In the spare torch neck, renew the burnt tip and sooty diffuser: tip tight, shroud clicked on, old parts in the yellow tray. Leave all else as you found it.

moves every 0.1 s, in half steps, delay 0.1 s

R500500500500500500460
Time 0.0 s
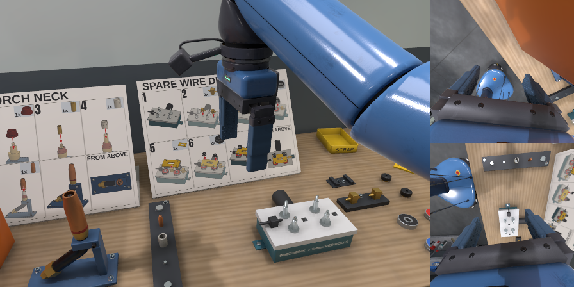C528 R511558350499600500466499594094e552525286 L402583290500600502556498583094e460548239

R500500500500500500460 L506500502501502502500
R500498500500500500460 L515500505504502507500
R501498498500500500460 L527502508508504515500
R502500499500500500469 L534502512511506524500
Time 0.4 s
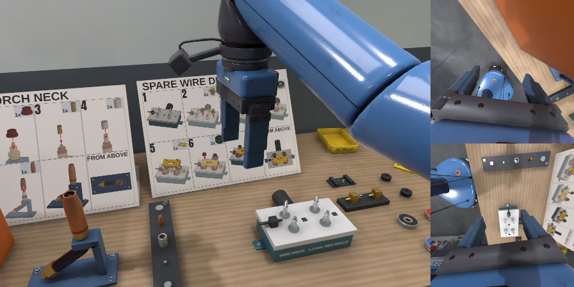C528 R511558350499600500466499594070e552525286 L404583291496600504557499582094e462549237

R502500499 L540502514516506530500
L539502516519504533500
L535500515519504533500
L531500514522506532500
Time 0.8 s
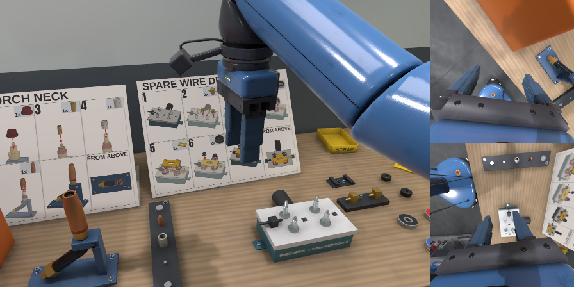C528 R511558350499600500466499594046e552525286 L412584294473595517560502580094e475552227

L531500514524506530500
L533498514524506530500
L535496515525508528500
L535498515525508528500
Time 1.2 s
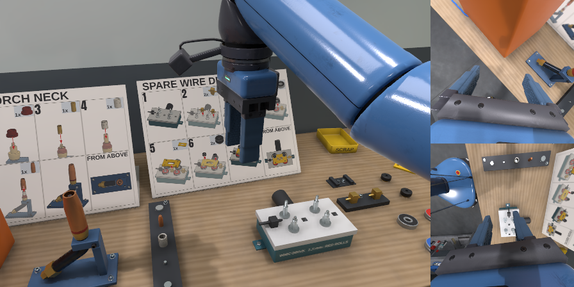C528 R511558350499600500466499594046e552525286 L420583297454582534563503578094e485551211

L537498515525508526500
L539498516524508524500
L535498515520508518500
L528500511515508513500
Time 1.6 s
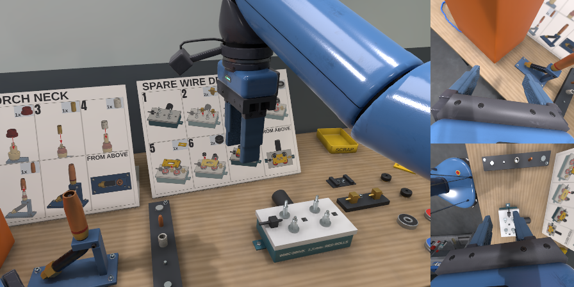C528 R511558350499600500466499594046e552525286 L429583301442563552568501574094e488548194

L521500506510506507500
L513500504505504504500
L507500504503504503500
hold
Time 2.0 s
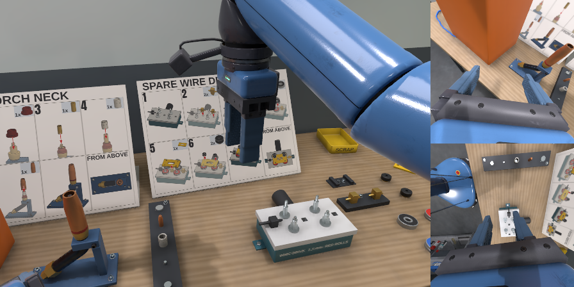C528 R511558350499600500466499594046e552525286 L432583302442558557570500571094e488547191

hold
hold
B501498504
B504493515
B509485530
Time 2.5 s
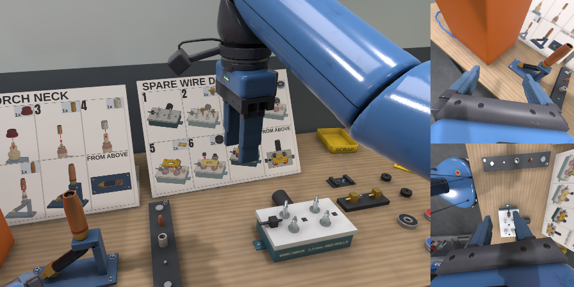C528 R509558350499600500465499594046e552525287 L431583301441557557569500572094e489547191

B514478544
L505498504 B517473555
B519470564
B521468569
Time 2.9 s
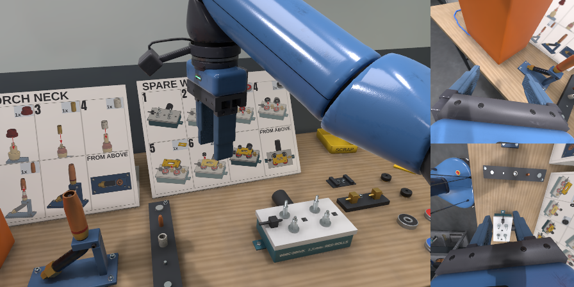C528 R497558353499600500450499587046e549525297 L428583291432557547557500582094e503546192

B522467570
B521468569
B519471563
B516475554
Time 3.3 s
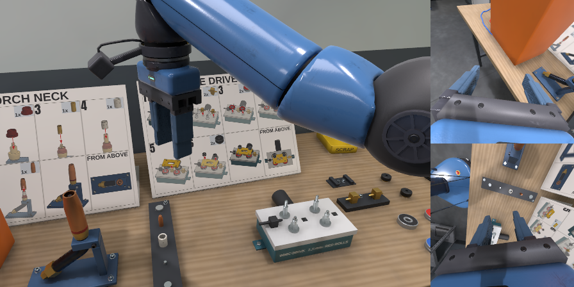C528 R480558353499600500433499574046e542525309 L425583278424557532539500592094e519546197

B513480542
B508486528
B504494513
hold
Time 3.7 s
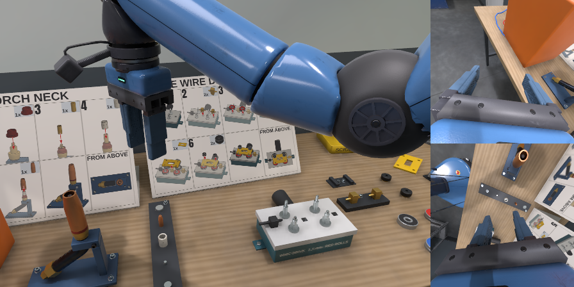C528 R473558352499600500427500568046e539525313 L425583273422557525530500595094e525546200

hold
hold
hold
hold
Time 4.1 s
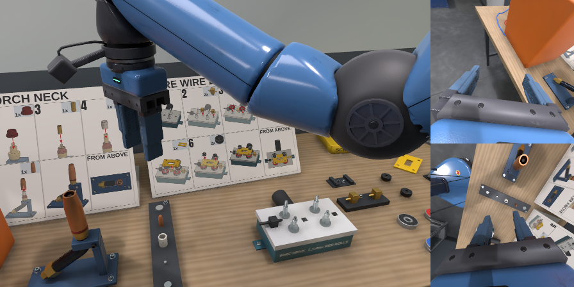C528 R472558351499600500427499568046e538525314 L425583272422557525530500595094e525546200

hold
hold
hold
hold
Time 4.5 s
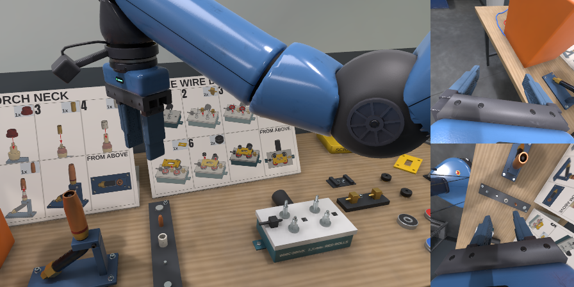C528 R473558352499600500427499568046e539525314 L425583273422557525530500595094e525546200

R501500498 L500502500
R500508500e500508500 L500508500e500508500
R501520502e500520500 L500518500e500522500
R502532501e500534500 L500532500e500534500
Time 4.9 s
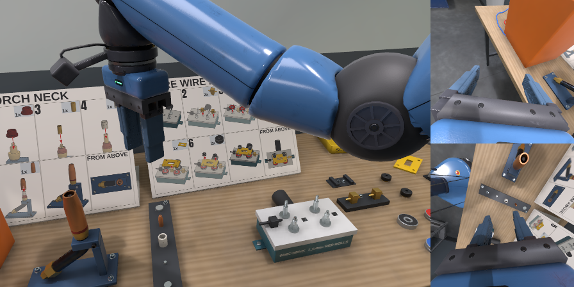C528 R473561352499600500427499568046e539527314 L425585273422557525530500595094e525549200

R500542500e500540500 L500542500e500540500
R498550499e502544499 L500550500e500542500
R500548500e501544498 L500548500e500542500
R500544500e500542500 L500544500e500542500
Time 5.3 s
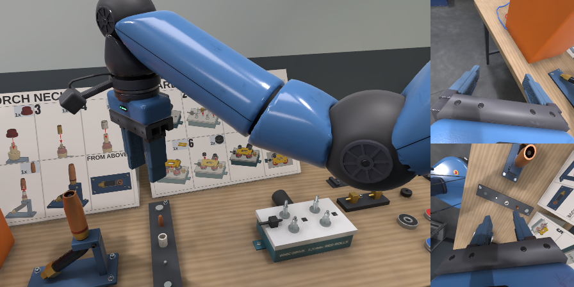C528 R473570352499600500427499568046e539534313 L425594273422557525530500595094e525555200

R500542500e500542500 L502542501e500542500
R500540500e500542500 L502540501e500542500
R500540500e500542500 L501540498e500542500
R500540500e500542500 L501540498e500542500
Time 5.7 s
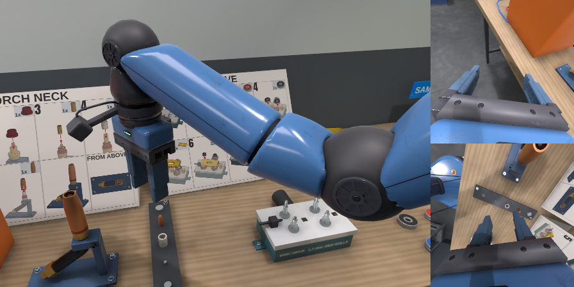C528 R473579352499600500427499568046e539544313 L425604273422557525530500595094e525565200

R500540500e500542500 L500542500e500542500
R500540500e500542500 L500540500e500542500
R500542500e500542500 L500540500e500542500
R501542498e500542500 L500542500e500542500
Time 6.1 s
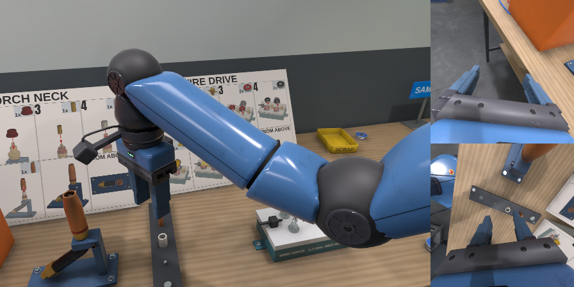C528 R473588352499600500427499568046e539553313 L425613273422557525530500595094e525574200

R501540498e500542500 L500542500e500542500
R500540500e500542500 L500540500e500542500
R500540500e500542500 L500540500e500542500
R502534501e499540502 L500534500e500542500
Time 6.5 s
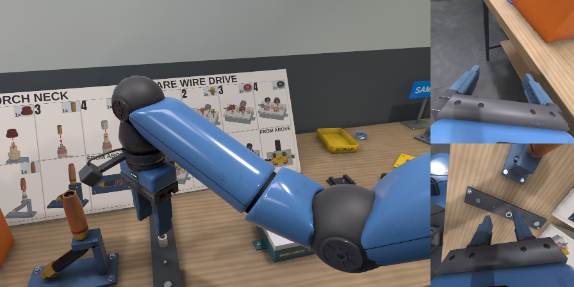C528 R473599352499600500427499568046e539565313 L425623273422557525530500595094e525586200

R502522501e498532501 L500522500e500536500
R500510500e498516501 L500510500e500520500
hold
hold
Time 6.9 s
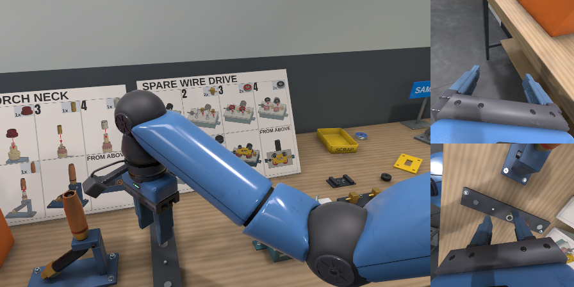C528 R473602352499600500427499568046e539569314 L425626273422557525530500595094e525590200

hold
hold
R499494498501504504500
R497486495502508509500
R496478493502514515500
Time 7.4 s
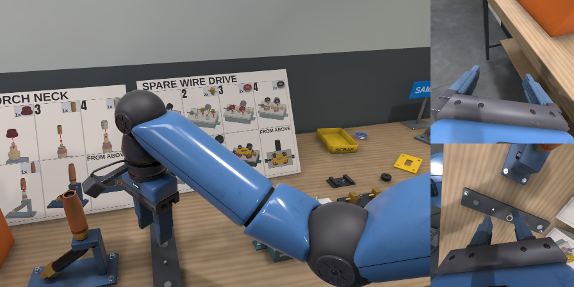C528 R472601351498600500428498569046e539569313 L425626273422557525530500595094e525590200

R492470491502520521500
R491468489501524525500
R490470491498526527500
R490472491498524529500
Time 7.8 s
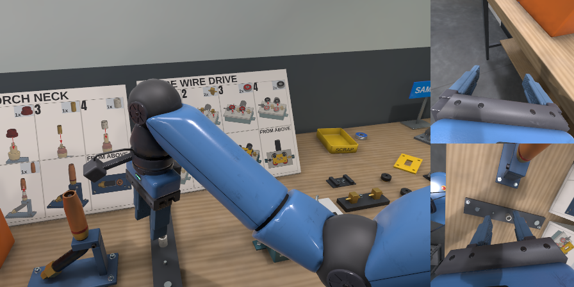C528 R471595349483599503439487578046e543573312 L425626273422557525530500595094e525590200

R490472491496524528500
R488474492494524527500
R488474492494524527500
R490474493493522529500
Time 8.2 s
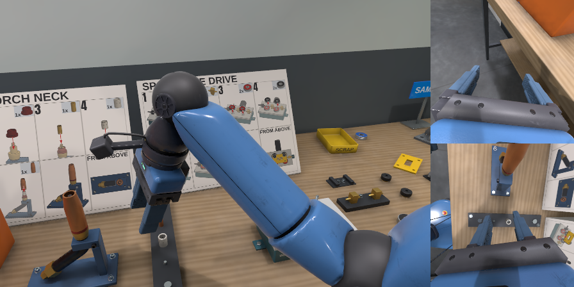C528 R468589348463593505459478589046e548577309 L425626273422557525530500595094e525590200

R490474493491522529500
R488474492489522528500
R486474492487520529500
R484474489485520529500
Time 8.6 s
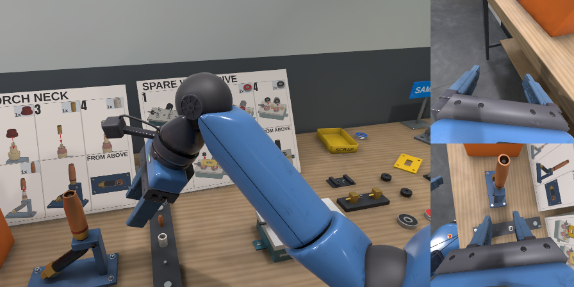C528 R466583346445583508480477595046e553581307 L425626273422557525530500595094e525590200

R482472490485518529500
R480474490485516529500
R478474489485516529500
R474480490483514528500
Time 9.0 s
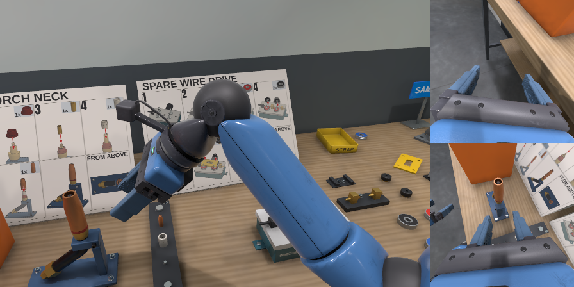C528 R462577344429570508498486599046e557584305 L425626273422557525530500595094e525590200

R471488493484510525500
R474498496488508517500
R482504499492506512500
R487504500496502507500
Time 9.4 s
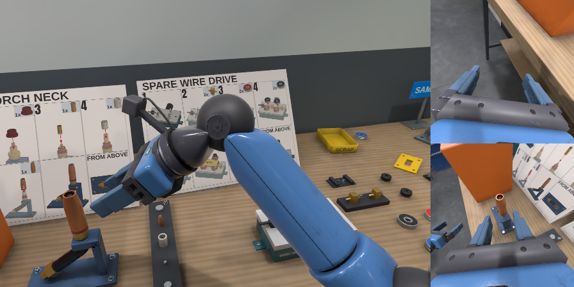C528 R456575343419557508508497600046e560586303 L425626273422557525530500595094e525590200

R491504502499500504500
R496502501499500502500
hold
hold
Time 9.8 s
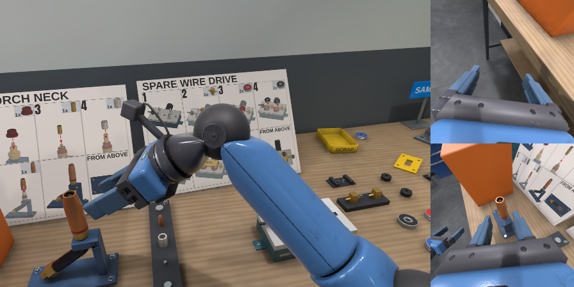C528 R454576343417555508509500600046e560586302 L425626273422557525530500595094e525590200

R491504502
R480510502
R470516502
R464522502
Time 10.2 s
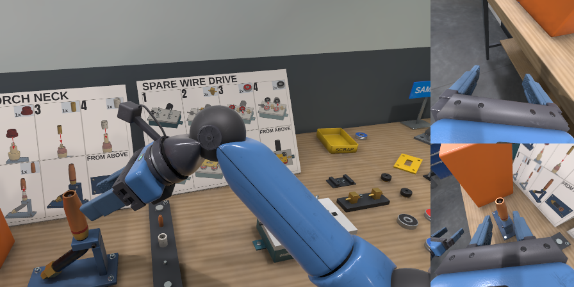C528 R451577343417555508509500600046e558586303 L425626273422557525530500595094e525590200

R460524502
R461524503
R472520502
R480514502
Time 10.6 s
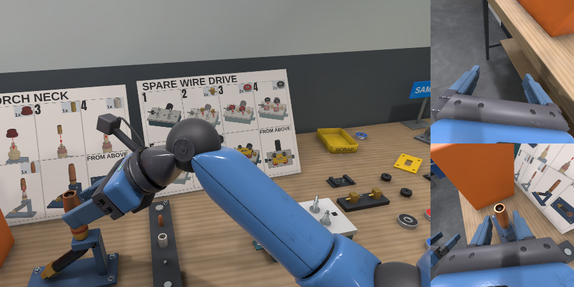C528 R443582344417555508509500600046e555584303 L425627273422557525530500595094e525590200

R485508500
R492504500
R496502501
hold
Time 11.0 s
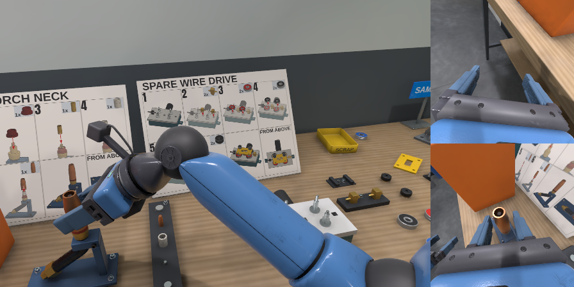C528 R440584344417555508509500600046e554583304 L425627273422557525530500595094e525590200

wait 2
R501500498500500500460
R501500498500500500460
R500500500500500500460
hold
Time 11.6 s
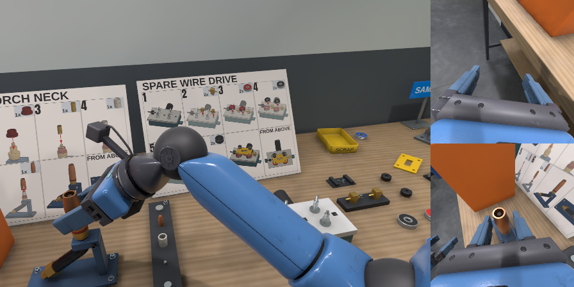C528 R440584344417555508509500600046e553583304 L425627273422557525530500595094e525590200

R502498501500500500461
hold
R498500499
hold
R498494499
R498484499
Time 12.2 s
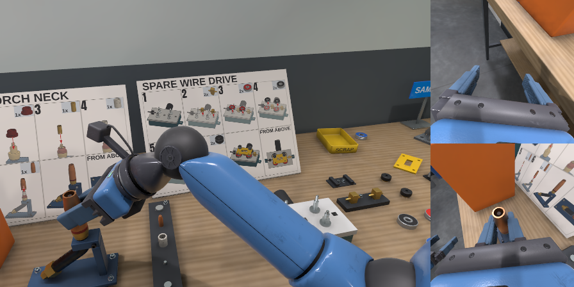C528 R440584344417555508509500600026e553583304 L425626273422557525530500595094e525590200

R498466499
R500450500
R500446500
R502448501
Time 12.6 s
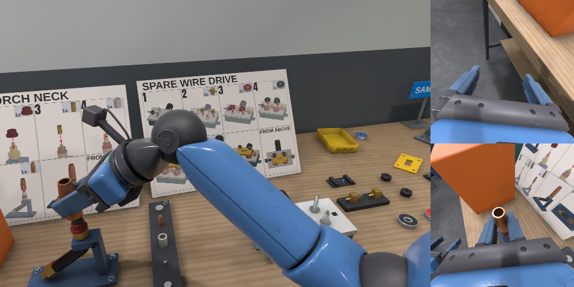C528 R440576344417555508509500600026e551581305 L425626273422557525530500595094e525590200

R502456501
R500464500
R500474500
R501482498
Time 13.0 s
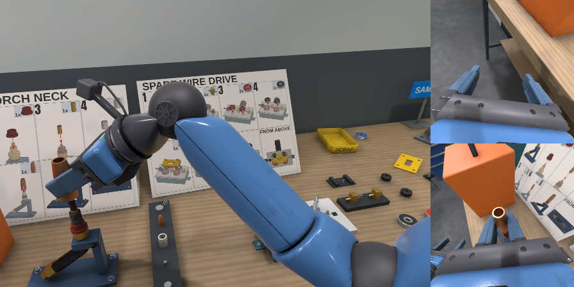C528 R440567344417555508509500600026e548578307 L425627273422557525530500595094e525590200

R500490500
R500496500
hold
hold
R504484501499502502500
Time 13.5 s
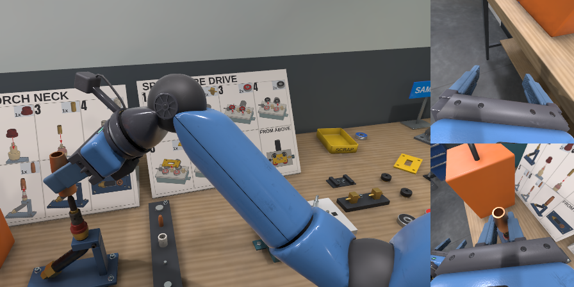C528 R440566344417555508509500600026e547578307 L425627273422557525530500595094e525590200

R508474507500504500500
R528492525500508500500
R546522543500514500500
R555554552500518500500
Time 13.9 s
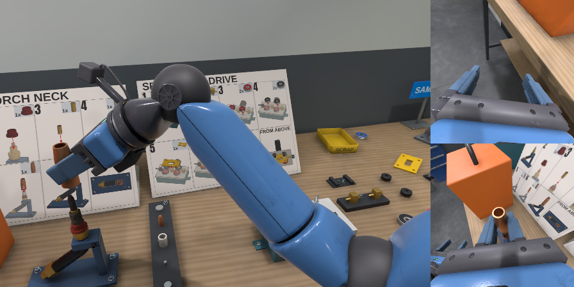C528 R442564346417554511513500599026e548578308 L425627273422557525530500595094e525590200

R557572553500520500500
R555584552500522500500
R552586549500522500500 L501500498
R547584544500520500500
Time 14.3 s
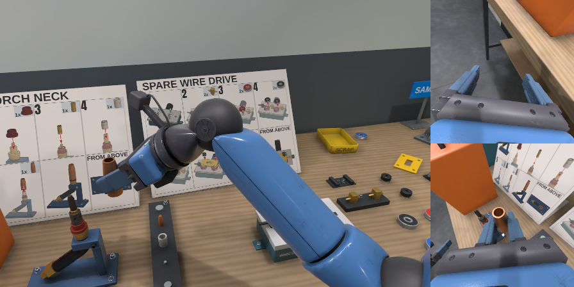C528 R456581359420555524529500596026e563587304 L425626273422557525530500595094e525590200

R544576540502516501500
R533558529502512501500
R523540520500508500500
R513524512500506500500
